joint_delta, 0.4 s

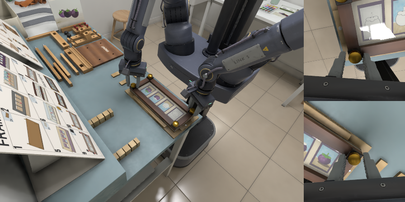R joints -37 45 -30 117 3 27 152, 391 -118 60, 0 0 -100, 64 -77 0, 34. L joints 16 35 28 140 -74 36 -117, 284 160 59, 1 -1 -100, -28 -96 1, 33. Torso joints 538. Base. Camera 742 344 634, -47 -44 -77, -74 67 7

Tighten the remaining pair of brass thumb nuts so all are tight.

R499483506501475514462500 L497480508498540504532500 B500500500
